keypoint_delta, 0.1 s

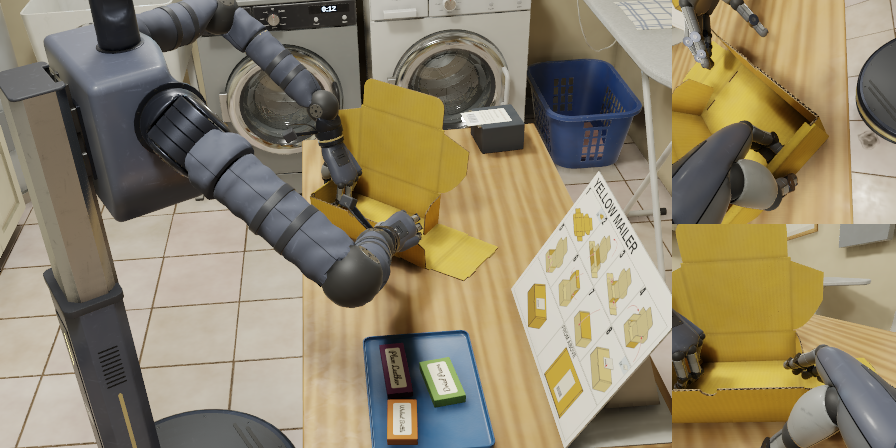R 36 1022 1520, -26 69 67, 81 -22 54, 96, tips 15 -11 124, 21 103 125, 4 104 126, -12 105 122, -28 103 103. L -78 1047 1717, -22 94 28, -58 -35 74, 5, tips 18 -42 123, 23 -64 124, 6 -61 123, -10 -44 57, -22 -42 51. Base. Camera 1084, -4 55 84, 100 7 0

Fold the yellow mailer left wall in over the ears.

R500500500t500501500i500501500m500500500r500500500l500500500 L493487508517511479512504486t496492497i499502499m500501500r500501499l500500500 B500500500
